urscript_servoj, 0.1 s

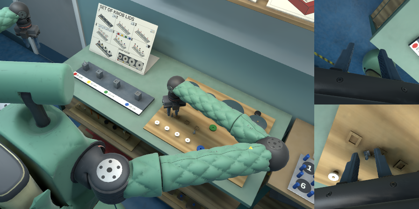R joints 92 49 -101 125 85 -81 31, 613 -154 36, 0 0 -100, 70 -71 -1, 30. L joints 107 105 -94 123 93 -102 46, 450 663 183, 0 0 -100, 48 -88 0, 48. Torso joints 592. Base. Camera -149 -531 1124, 54 34 -77, 57 -82 4
servoj([1.6072, 0.8545, -1.7708, 2.1764, 1.4919, -1.4101, 0.5447]) # right
rq_move(185) # right
servoj([1.8667, 1.8394, -1.6492, 2.1409, 1.6152, -1.7833, 0.8082]) # left
rq_move(143) # left
set_torso([0.592])
set_base([0.000, 0.000, 0.0000])

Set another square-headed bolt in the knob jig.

servoj([1.6064, 0.8549, -1.7713, 2.1770, 1.4913, -1.4107, 0.5450]) # right
rq_move(255) # right
set_base([0.000, 0.000, 0.0003])
